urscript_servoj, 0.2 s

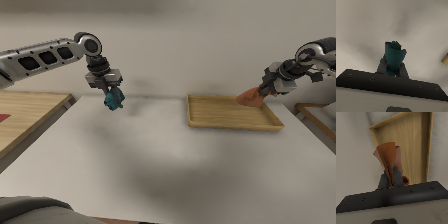R joints 93 45 -89 74 -98 69 111, 626 -281 167, 43 8 -90, -89 -15 -44, 12. L joints 93 66 -87 98 94 -92 -132, 447 332 152, 2 -7 -100, 25 -96 7, 22. Torso joints 371. Base. Camera 120 19 448, 70 17 -69, 23 -97 0
servoj([1.6232, 0.7847, -1.5543, 1.2897, -1.7048, 1.2036, 1.9295]) # right
rq_move(227) # right
servoj([1.6158, 1.1446, -1.5124, 1.7159, 1.6490, -1.6130, -2.3075]) # left
rq_move(204) # left
set_torso([0.371])
set_base([0.000, 0.000, 0.0000])

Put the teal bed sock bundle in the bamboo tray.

servoj([1.6031, 0.6441, -1.5310, 1.0172, -1.6863, 1.1567, 1.7959]) # right
rq_move(239) # right
servoj([1.6162, 1.1444, -1.5125, 1.7167, 1.6493, -1.6143, -2.3088]) # left
rq_move(225) # left
set_base([0.000, 0.000, 0.0001])
